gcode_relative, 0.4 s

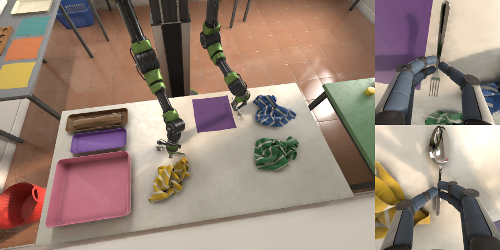R 651 -87 33, -9 -12 -99, -97 25 6, 0, tips 0 -8 142, 12 8 144, -12 8 145. L 409 378 32, 6 -5 -100, -14 99 -6, 3, tips 0 10 144, 12 -10 146, -12 -10 146. Base. Camera 994 -20 1057, -44 4 -90, 13 99 -1

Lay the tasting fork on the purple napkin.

T1 G91 G1 X0.1 Y0.5 Z4.9 A0.0 B0.0 C0.0 S0.9
T1 M100 (thumb) 0.0 -1.4 2.9
T1 M100 (index) 0.0 -0.9 1.8
T1 M100 (middle) 0.0 0.3 2.2
T2 G91 G1 X0.6 Y-0.6 Z4.7 A0.0 B0.0 C0.0 S0.0
